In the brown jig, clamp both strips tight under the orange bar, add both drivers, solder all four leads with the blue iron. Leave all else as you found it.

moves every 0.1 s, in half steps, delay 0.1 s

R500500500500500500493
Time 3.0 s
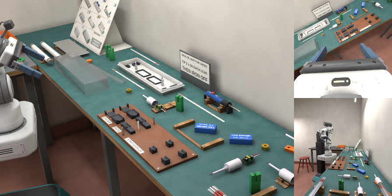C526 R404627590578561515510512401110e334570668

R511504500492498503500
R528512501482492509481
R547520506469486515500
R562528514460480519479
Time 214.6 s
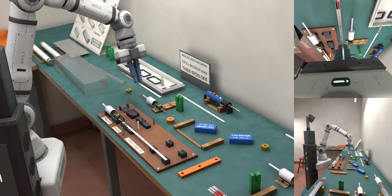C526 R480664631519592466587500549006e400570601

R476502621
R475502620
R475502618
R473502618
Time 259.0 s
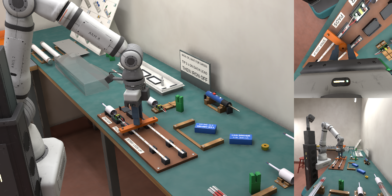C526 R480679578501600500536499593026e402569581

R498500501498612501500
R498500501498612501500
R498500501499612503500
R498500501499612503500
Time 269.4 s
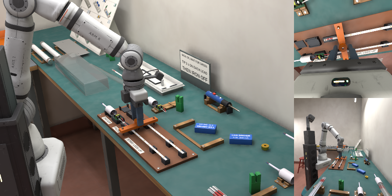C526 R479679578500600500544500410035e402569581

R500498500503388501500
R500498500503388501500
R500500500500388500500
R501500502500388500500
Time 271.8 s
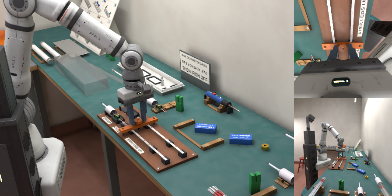C526 R479679578500600500421500439035e402569581

R500500500500422500500
R500500500500450500500
R500500500500478500500
hold
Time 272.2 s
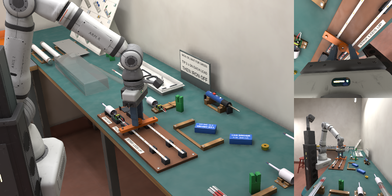C526 R479679578500600500467500405035e402569581

hold
R500500500500500500465
hold
hold
hold
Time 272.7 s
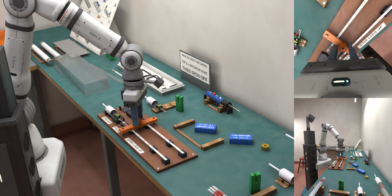C526 R479679578500600500470500405030e402569581

hold
hold
R500498500500512500500
R500498500500534500500
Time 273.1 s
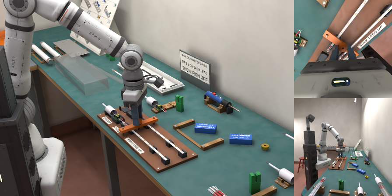C526 R479679578500600500469500405026e402569581

R500498500500560500500
R500498500500586500500
R500498500500600500500
R500498500498606501500
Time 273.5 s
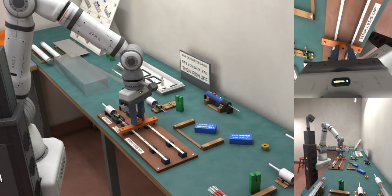C526 R479679578500600500427500431026e402569581

R500498500498606501500
R499498498498606501500
R499498498498608501500
R499498498498608501500
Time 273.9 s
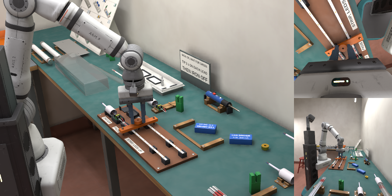C526 R479679578500600501400500502026e402569581

R497498499498606501500
R497498499498606501500
R497498499498608501500
R497498499499608503500
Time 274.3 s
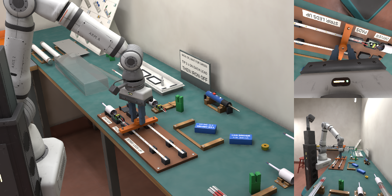C526 R480679578501600501431500572026e402569581

R497500499499608503500
R497500499499608503500
R498500501498598501500
R498500501498578501500
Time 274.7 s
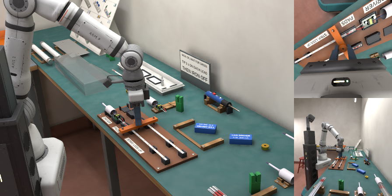C526 R479679578500600500501500600027e402569581

R500500500500550500500
R500500500500522500500
R500500500500506500500
hold
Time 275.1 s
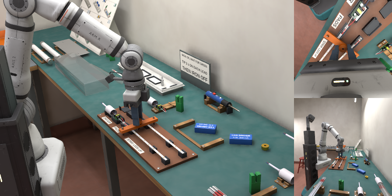C526 R479679578500600500530500595026e402569581

hold
R500500500500512500500
R500500500500524500500
R500500500500530500500
R500500500500530500500
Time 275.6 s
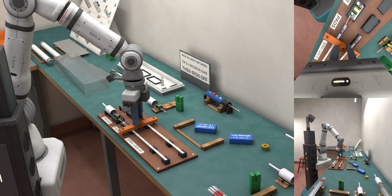C526 R479679578500600500539500592027e402569581

R500500500500520500500
hold
hold
R500500500500502500510
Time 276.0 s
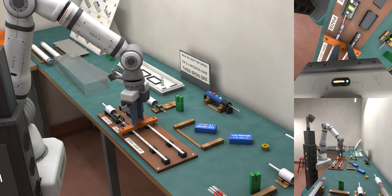C526 R479679578500600500549500587027e402569581

hold
hold
hold
hold
hold
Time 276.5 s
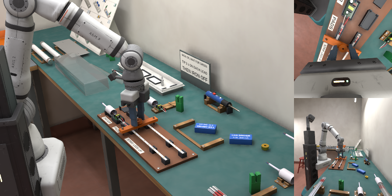C526 R479679578500600500549500587037e402569581

R500474500
R501448502499498498500
R503432509500486494500
R507436521501470491500
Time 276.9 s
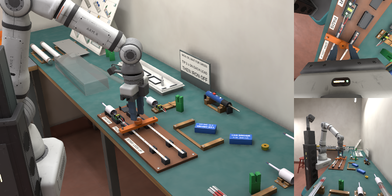C526 R479672578501600500548499588037e399568581

R512458532502454487500
R514484538500444483500
R514498539497442480500
R514500539497442480503
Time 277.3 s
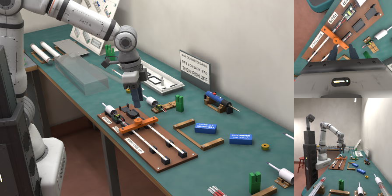C526 R482665585511599502515496599037e392567582

R515500541495442481500
R515500541493444479500
R514498539491444480500
R512498538487442481500
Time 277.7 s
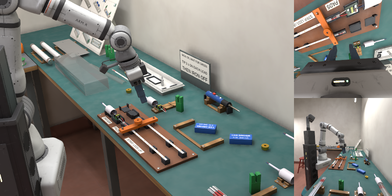C526 R485665594525597505472502596040e388566583

R512500540483442483500
R512500540481444483500
R512502538478446487500
R512502538475446490500
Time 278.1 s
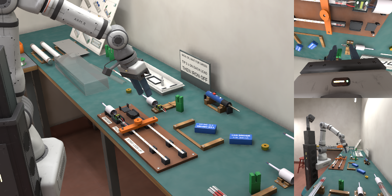C526 R487665602534594505437519575040e386566584

R512502538472446493500
R512502538471446496500
R509502537470446498500
R509504537470448500500
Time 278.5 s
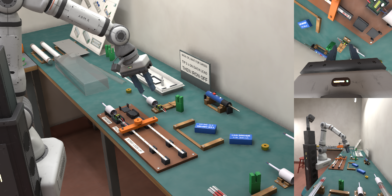C526 R489665611538593500415535539040e389566586

R510502535469448503500
R510504535467450503500
R510504535468450505500
R509504535469450507500
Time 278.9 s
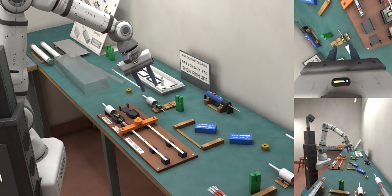C526 R491666618538592492407537495040e394567590

R507502531470454506500
R506502528474462505500
R505502519482472504500
R505502513489482504500
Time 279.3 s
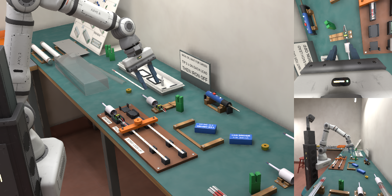C526 R493667625537592485413529460040e398569595

R502500506494490502500
hold
hold
hold
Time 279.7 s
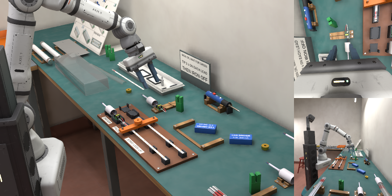C526 R493667626537591484416526453040e400569596

R499528503502502499500
R497556503
R497572503501500497500
R496570501501500497500
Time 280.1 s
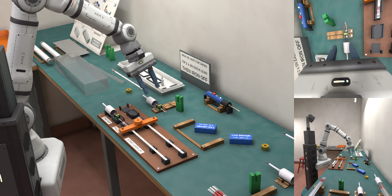C526 R493675626537591484415527454040e402570597

R498556501
R501538502
R498518501
hold
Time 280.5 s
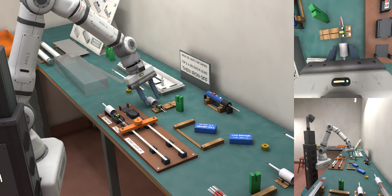C526 R493685627538591484415528454040e408572601

hold
R502500499500500500460
hold
R500500500
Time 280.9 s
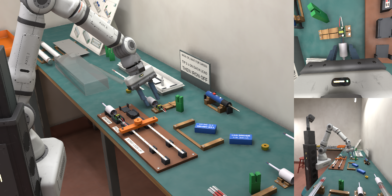C526 R493686627538591484416528454034e408573601

hold
hold
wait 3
R500474500
R497446499
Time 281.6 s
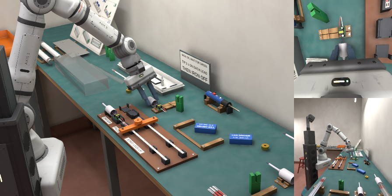C526 R493686627538591484416528454026e408573601

R481422490
R458418479
R425440463
R404478452499500503500
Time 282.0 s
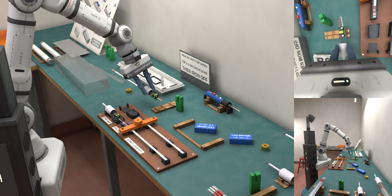C526 R489671624538591485416528454026e397569595

R406512453
R425534463
R458542479
R485538493
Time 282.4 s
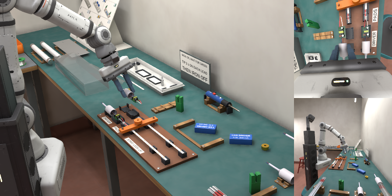C526 R470672615538591484416527454026e381566586

R497524499
hold
hold
hold
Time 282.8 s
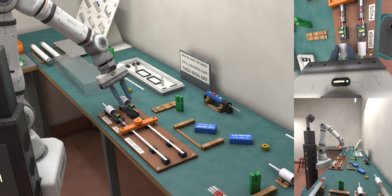C526 R468677614537591484415527454026e383566587

R501508502
R501516502499498503500
R501518502
R501516502
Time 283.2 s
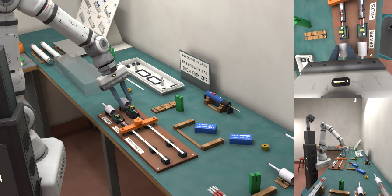C526 R468679614537592484415525453026e384566588

R500516500
R500516500
hold
hold
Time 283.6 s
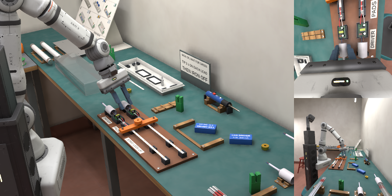C526 R468682614537592484415526453026e387566589

hold
R500502500500500500512
hold
hold
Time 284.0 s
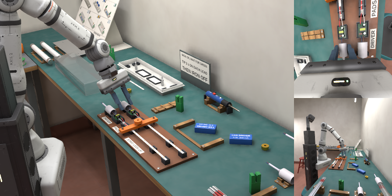C526 R468683614536592484415525453034e387566589

hold
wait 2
R493478505
R486452509
R487424511504500499500
